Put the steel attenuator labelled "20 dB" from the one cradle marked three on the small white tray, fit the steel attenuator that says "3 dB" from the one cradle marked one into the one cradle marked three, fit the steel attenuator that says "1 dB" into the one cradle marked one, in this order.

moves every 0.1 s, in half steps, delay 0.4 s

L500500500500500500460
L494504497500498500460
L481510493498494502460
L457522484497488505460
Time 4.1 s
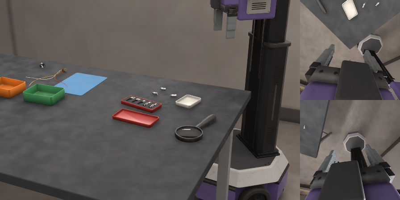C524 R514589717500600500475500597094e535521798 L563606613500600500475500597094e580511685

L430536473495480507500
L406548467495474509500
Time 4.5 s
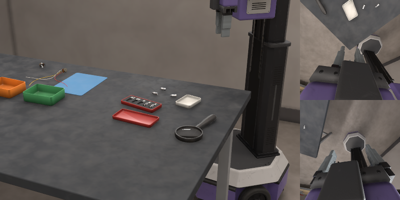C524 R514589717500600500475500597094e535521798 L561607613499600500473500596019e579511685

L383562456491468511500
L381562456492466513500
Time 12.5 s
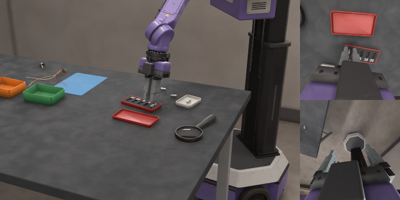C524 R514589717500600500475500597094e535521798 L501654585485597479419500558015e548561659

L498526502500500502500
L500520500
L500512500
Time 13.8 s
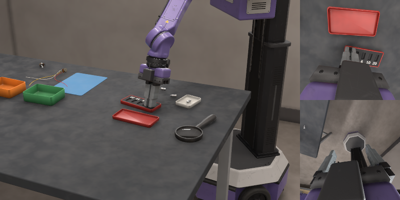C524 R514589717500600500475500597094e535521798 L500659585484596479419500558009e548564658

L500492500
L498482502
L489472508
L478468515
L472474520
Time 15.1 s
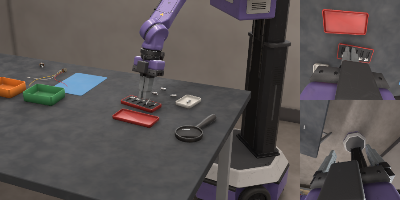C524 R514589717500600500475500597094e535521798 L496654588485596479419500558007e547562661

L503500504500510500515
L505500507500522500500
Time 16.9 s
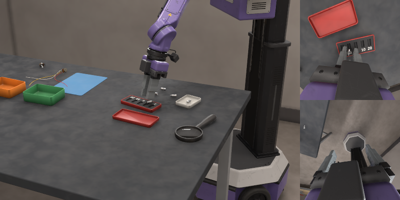C524 R514589717500600500475500597094e535521798 L498655592478597487448500586022e550556657

L500502500
hold
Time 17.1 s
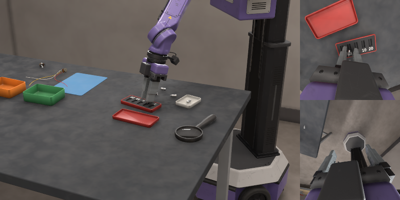C524 R514589717500600500475500597094e535521798 L498657592478597488450500587022e550557656

L500500500500500500486
hold
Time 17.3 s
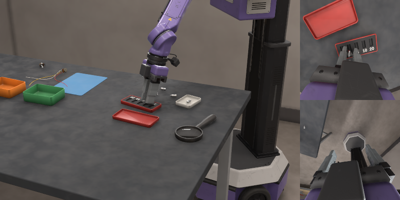C524 R514589717500600500475500597094e535521798 L498658592478597488451500587022e550558656

hold
hold
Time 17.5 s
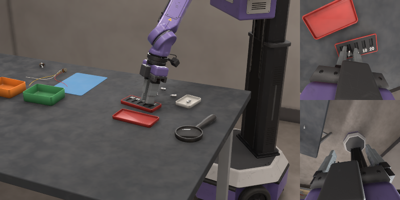C524 R514589717500600500475500597094e535521798 L498658592477597488451500587022e550558656

hold
hold
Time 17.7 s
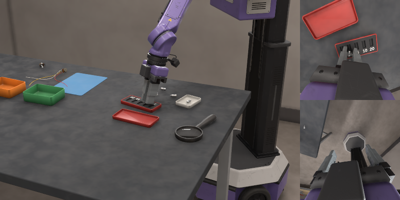C524 R514589717500600500475500597094e535521798 L498658592477597488451500587009e550558656

L500488498500494500500
L497476496500484500500
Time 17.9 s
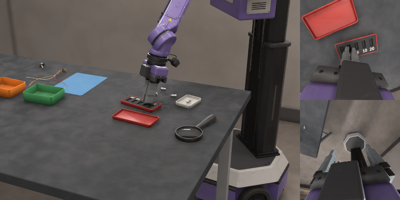C524 R514589717500600500475500597094e535521798 L498658592477597488451500587009e550558656

L492472489500460500500
L488476484500438500500e480520531
L485486482500436498500
L486492484500448498500
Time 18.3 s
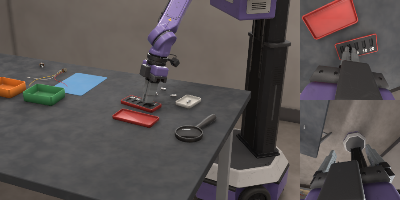C524 R514589717500600500475500597094e535521798 L498658592478597487450500587009e550558656

L491498491500470500500
hold
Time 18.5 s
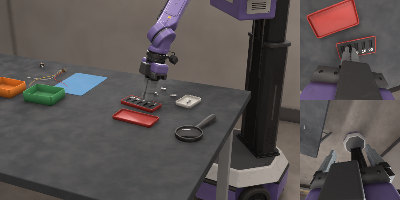C524 R514589717500600500475500597094e535521798 L498655591479597486443500582009e550557657

hold
hold
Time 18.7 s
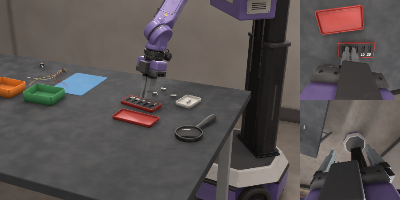C524 R514589717500600500475500597094e535521798 L497654590482597482428500569009e548560660

hold
hold
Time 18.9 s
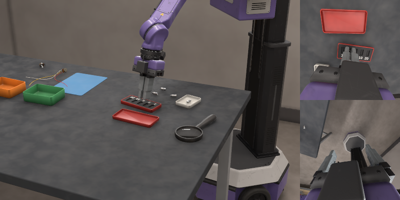C524 R514589717500600500475500597094e535521798 L496654589485597480420500560009e547562661

L500510500
L500520500
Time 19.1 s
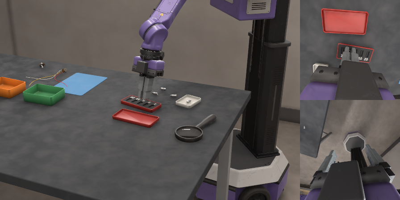C524 R514589717500600500475500597094e535521798 L496654589485597480419500559009e547562661

L500528500
L500526500
L500520500
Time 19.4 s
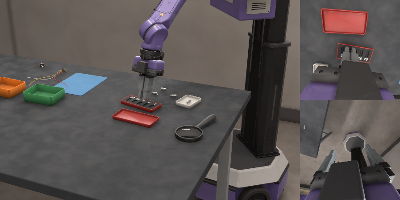C524 R514589717500600500475500597094e535521798 L495654589485597480419500559009e547562661

L500512500498498500506
L500506500
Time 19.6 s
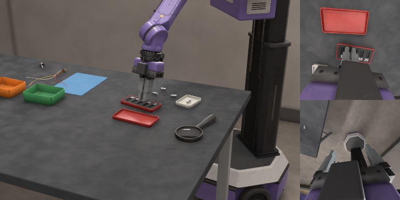C524 R514589717500600500475500597094e535521798 L495656589485597480419500559009e547563661

L500502500
L500500500500500500500
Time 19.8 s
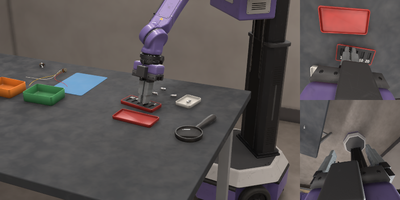C524 R514589717500600500475500597094e535521798 L495658589485597480419500559009e547565660

hold
hold
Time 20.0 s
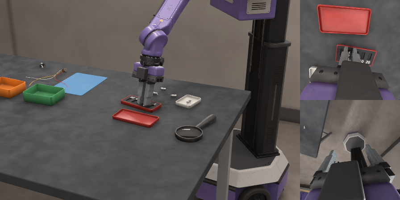C524 R514589717500600500475500597094e535521798 L495659589485597479419500558015e547566660

L500486500500498500500
L503472504500492500500
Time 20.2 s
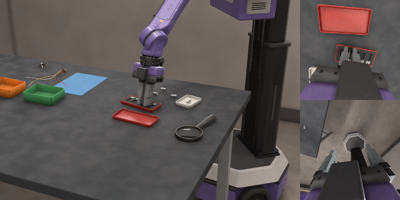C524 R514589717500600500475500597094e535521798 L495659588485597479419500558015e547566660

L510456517500468500500
L521450535500444500512
L528456555500424500500
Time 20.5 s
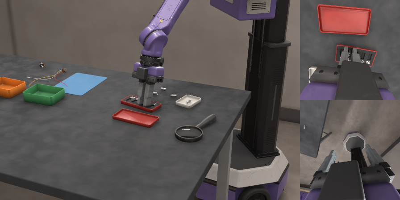C524 R514589717500600500475500597094e535521798 L495659588485597479419500558015e547566660

L536468568500414500500e478476592
L539484575500410498500
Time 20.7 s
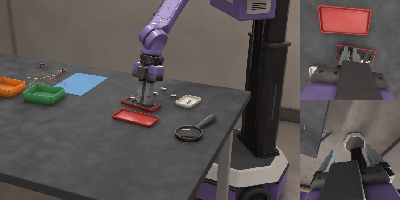C524 R514589717500600500475500597094e535521798 L495657588485597479418500557015e547565661

L541492577500410498500
L541498579500410498500
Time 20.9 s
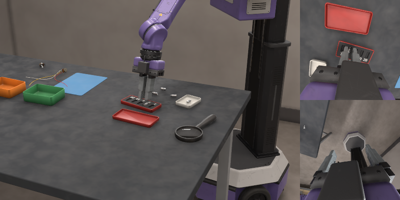C524 R514589717500600500475500597094e535521798 L497653591488597477411500546016e546561665

L542502581500408500500e500482555
L542506581500408500500e505472536
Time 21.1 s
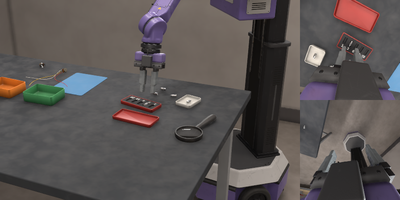C524 R514589717500600500475500597094e535521798 L500650596494597475403500523027e544558672

L540510581502408500500e509466519
L539518579502410498500e509470509
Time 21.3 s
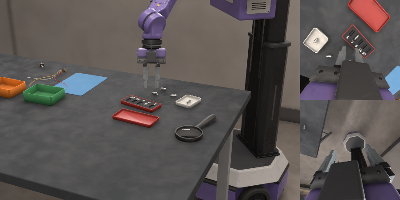C524 R514589717500600500475500597094e535521798 L503649603501597474400500497027e543557680

L537526576502414498500e508476497
L527530561502428498500e507484489
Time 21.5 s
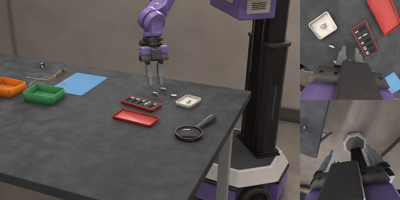C524 R514589717500600500475500597094e535521798 L506649609507597475404500470027e542557686

L518528542500448498500e504492483
L509518521500470500500
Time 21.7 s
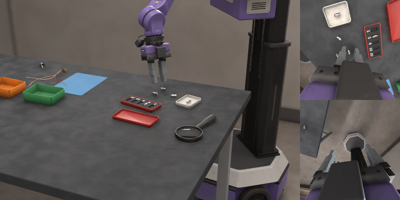C524 R514589717500600500475500597094e535520798 L510650616513597478416499446027e543553688

hold
hold
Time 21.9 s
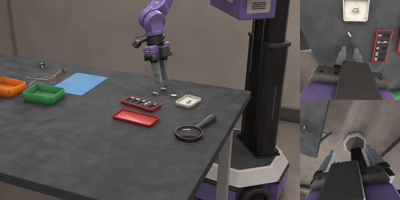C524 R514589717500600500475500597094e535520798 L513652623519597482433500426027e544551688

L500500502
hold
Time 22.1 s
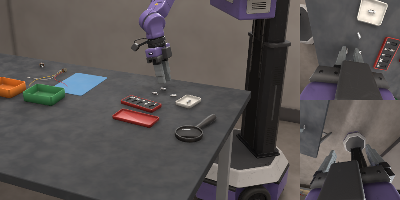C524 R514589717500600500475500597094e535520798 L515654627522597486447500415027e544550687

hold
L500512502500498500500
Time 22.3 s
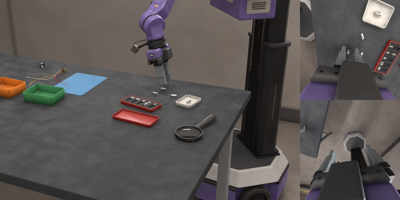C524 R514589717500600500475500597094e535520798 L515655628523597487452500412027e544550686

L500522502500494500500e496512486
L500530502e497512480
L498528502500494500500e497512480
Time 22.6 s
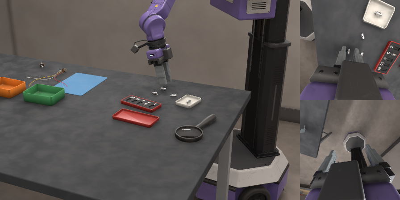C524 R514589717500600500475500597094e535520798 L515655628523597487452500412027e544550686

L500520500
L500514502
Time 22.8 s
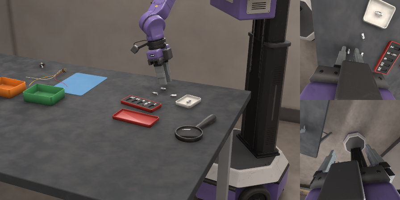C524 R514589717500600500475500597094e535520798 L515656628523597488453500412027e544550686

hold
hold
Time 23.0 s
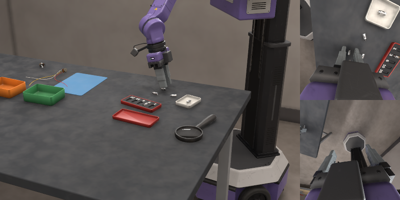C524 R514589717500600500475500597094e535520798 L515659628523597488455500411027e544551684

hold
L500500500500500500482
